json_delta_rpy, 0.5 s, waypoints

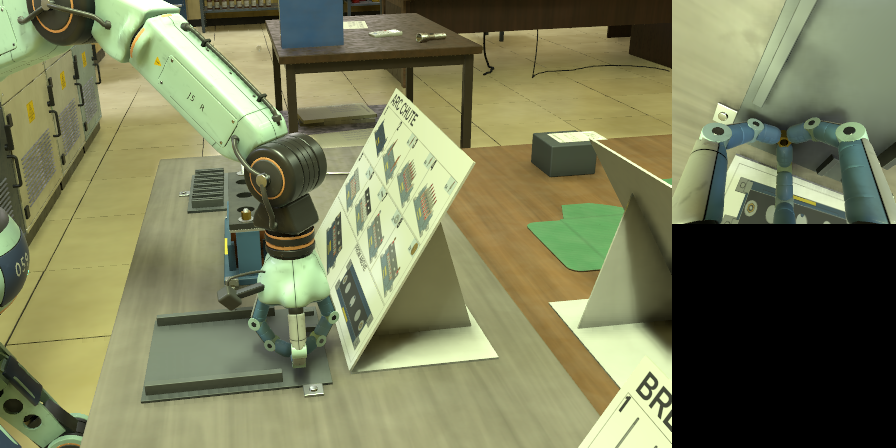R 501 -388 9, 0 0 -100, 2 100 0, 9, tips 0 -13 131, 12 6 131, -10 6 131. Base. Camera 448 -1238 530, 12 92 -37, 99 -14 -3

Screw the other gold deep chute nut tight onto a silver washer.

{"arm": {"position": {"x": 0.0, "y": 0.0, "z": 80.0}, "rotation": {"roll": 0.0, "pitch": -0.1, "yaw": -0.2}, "grip": 0.00, "thumb": {"thumb_x": 0.0, "thumb_y": 3.4, "thumb_z": -2.1}, "index": {"index_x": -6.0, "index_y": -2.1, "index_z": -3.2}, "middle": {"middle_x": 4.3, "middle_y": -3.7, "middle_z": -3.2}}, "base": {"forward": -0.4, "left": 0.0, "turn_left": 0.0}}
